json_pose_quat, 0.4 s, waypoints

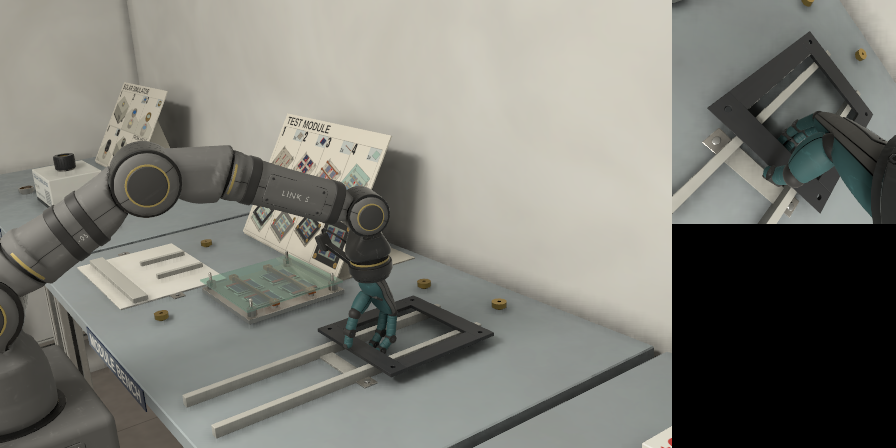R 551 -128 24, -54 0 -84, 84 -1 -54, 33, tips 13 16 104, 18 63 105, 3 62 105. Base. Camera -39 -1036 565, 50 81 -30, 83 -55 -8
{"arm": {"position": [0.551, -0.128, 0.024], "rotation": [0.201, -0.681, -0.675, 0.200], "gripper": 0.033, "thumb": [0.013, 0.016, 0.104], "index": [0.018, 0.063, 0.105], "middle": [0.003, 0.062, 0.105]}, "base": [0.000, 0.000, 0.000]}

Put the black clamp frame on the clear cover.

{"arm": {"gripper": 0.019, "thumb": [0.013, 0.024, 0.105], "index": [0.018, 0.055, 0.105], "middle": [0.003, 0.053, 0.105]}}
